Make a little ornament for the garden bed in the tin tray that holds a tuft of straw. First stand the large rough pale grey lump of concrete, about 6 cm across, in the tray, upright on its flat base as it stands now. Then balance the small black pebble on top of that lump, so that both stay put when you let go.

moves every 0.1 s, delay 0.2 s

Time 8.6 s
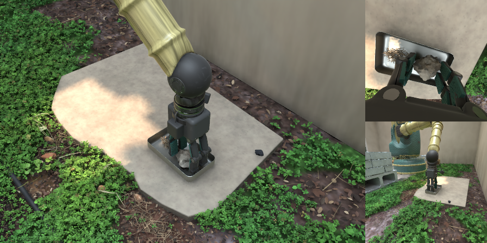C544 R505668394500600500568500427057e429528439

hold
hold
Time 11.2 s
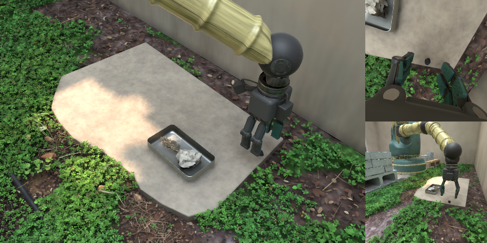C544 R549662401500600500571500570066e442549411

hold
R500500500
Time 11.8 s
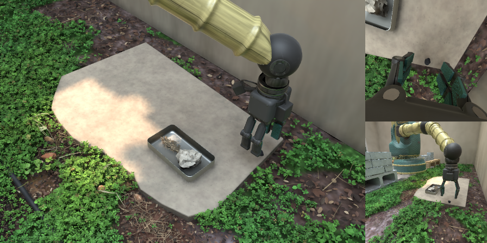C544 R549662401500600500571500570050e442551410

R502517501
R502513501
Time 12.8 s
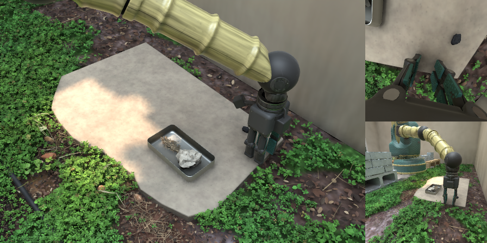C544 R550672402500600500571500570035e442562404

R497479512500505500500
R492483525500507500500
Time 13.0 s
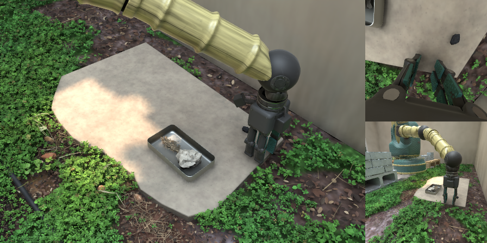C544 R550669402500600500572500569035e442558406

R489491536500508500500
R489496539500509500500
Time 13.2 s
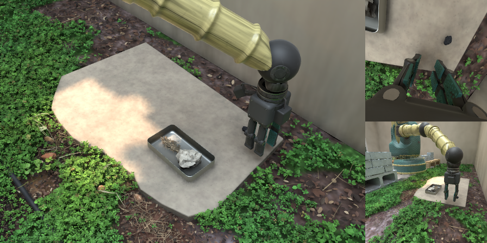C544 R549665407500600500576500565035e441553411

R490507532500507500500
R493515522500504500500
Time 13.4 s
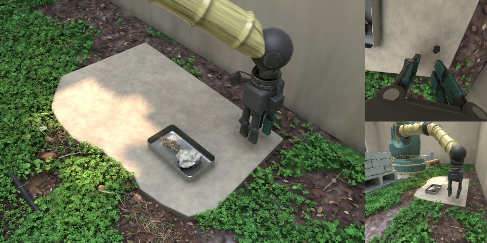C544 R546664415500600500580500560035e439551417

R496518510
R498515504
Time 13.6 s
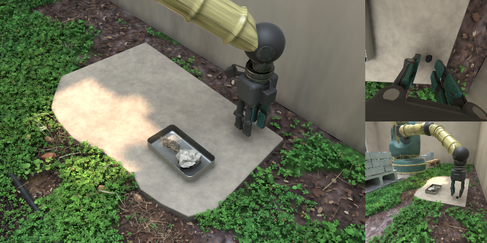C544 R545667420500600500582500557035e438553420

R500508500500500500500
hold
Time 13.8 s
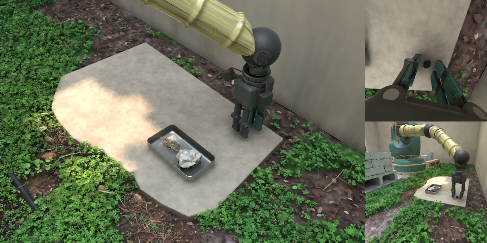C544 R544671421500600500582500557035e438557419

R500500500
hold
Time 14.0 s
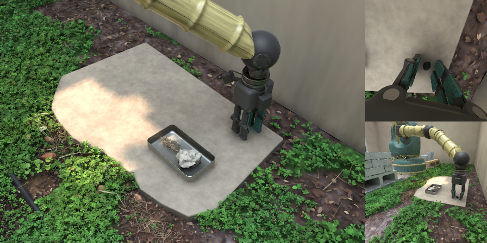C544 R544672421500600500582500557035e438558419

R500499500500500500475
R500499500
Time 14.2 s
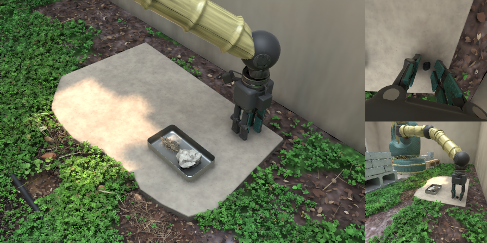C544 R544672421500600500582500557035e438558419

hold
hold
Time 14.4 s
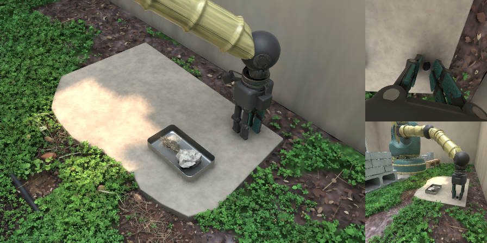C544 R544672421500600500582500557014e438558419

hold
R500491500500500500496
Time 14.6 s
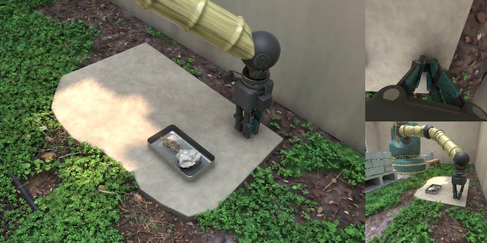C544 R544672421500600500582500557014e438558419

R499481500
R494471496500500498500
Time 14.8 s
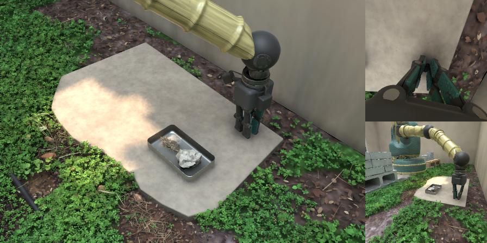C544 R544671421500600500582500557014e438557419

R487468489500500497500e496447523
R476473482500500496500
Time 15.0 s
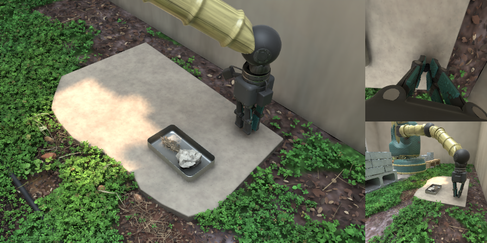C544 R543665421501600501582499557014e437549423

R466484476500500495500
R461491472499500494500e491445512
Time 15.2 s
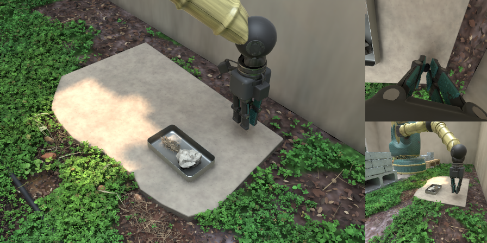C544 R539659417505600502582495557014e436536428

R460492470499500494500
R458493470500500494500
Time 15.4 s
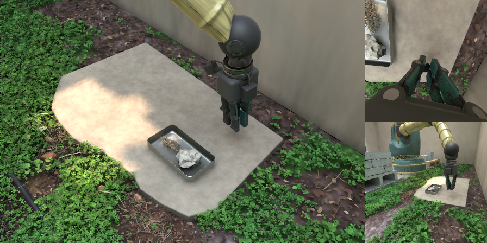C544 R530658411510600501582491557014e434524431

R458494470500500494500
R460495471500500494500e503455469
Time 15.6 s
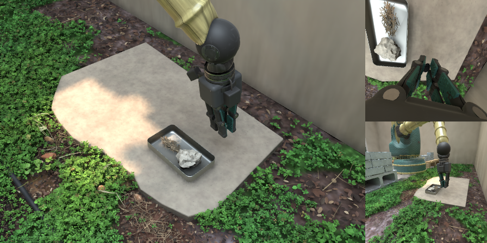C544 R522656405515599502581487557014e433513429

R463498474500500495500e507459455
R472506481500500497500e508476460
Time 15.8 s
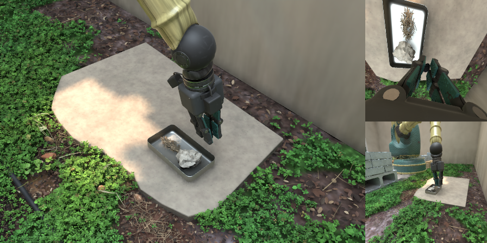C544 R513655398520598502580482557014e433502423

R485513490
R495513496
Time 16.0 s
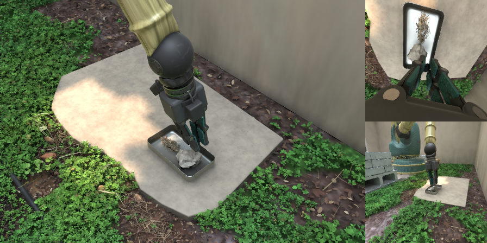C544 R506656394523597502580480557014e435496413

hold
R500499500
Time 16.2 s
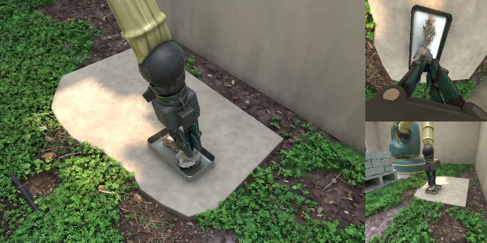C544 R505659393522597502580481557014e437498411

hold
hold
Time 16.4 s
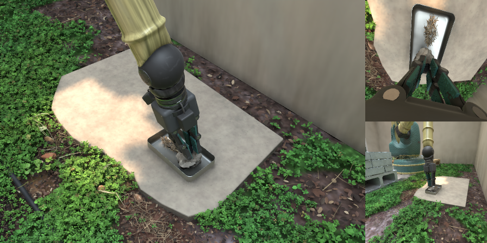C544 R505659393522597502580480557014e437498411

R500500500
R500502500
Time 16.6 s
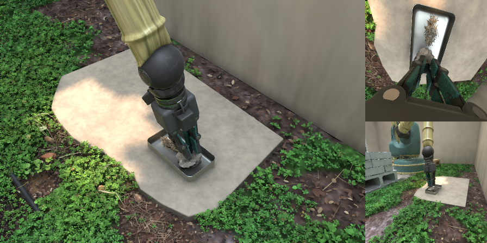C544 R505659393522597502580480557014e437498411

R500503500
R501504500
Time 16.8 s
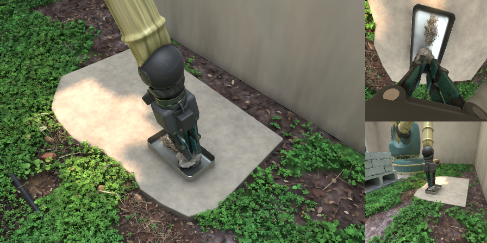C544 R505660393522597502580480557014e437498411

R501503500
R500504500
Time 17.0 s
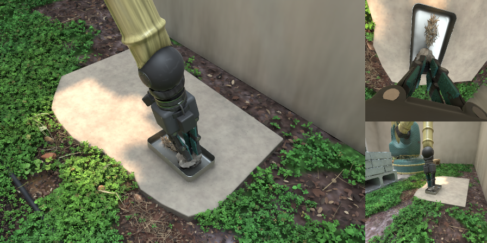C544 R505661393522597502580480557014e437499411

R500503500
R500503500
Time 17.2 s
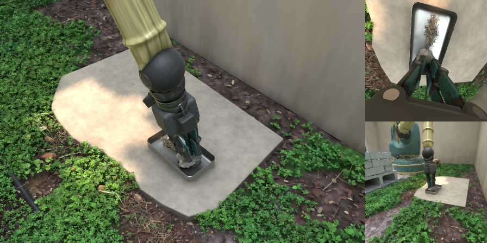C544 R505662393522597502580480557014e437500411

R500503500
R500499500
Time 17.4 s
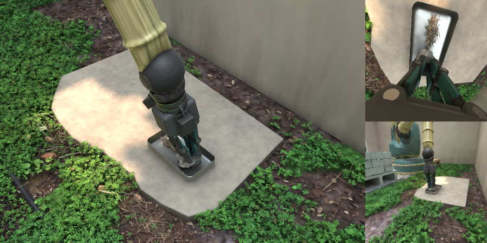C544 R505663393522597502580480557014e438500410

hold
hold
